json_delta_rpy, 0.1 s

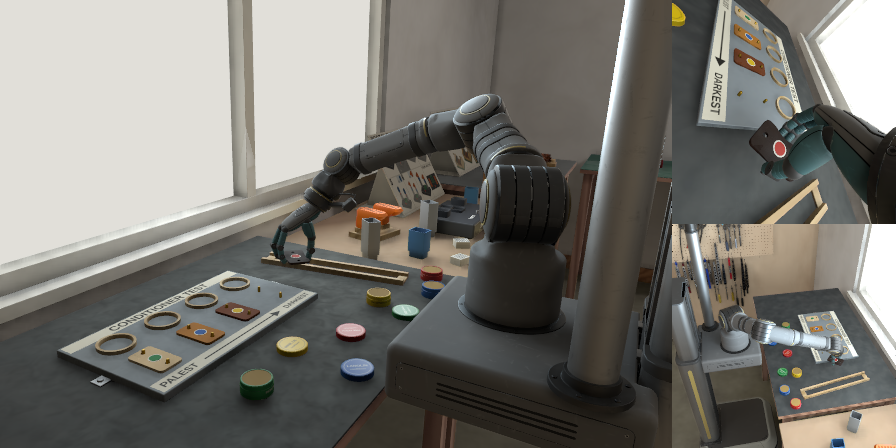R 533 -152 60, 0 0 -100, 67 75 0, 41, tips 13 11 105, 18 64 106, 4 65 105. Base. Camera -66 758 453, 46 -84 -28, -87 -49 2

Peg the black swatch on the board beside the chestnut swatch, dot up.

{"arm": {"position": {"x": -0.5, "y": 10.0, "z": -0.3}, "rotation": {"roll": 0.4, "pitch": 0.0, "yaw": 4.2}, "grip": 0.49}}
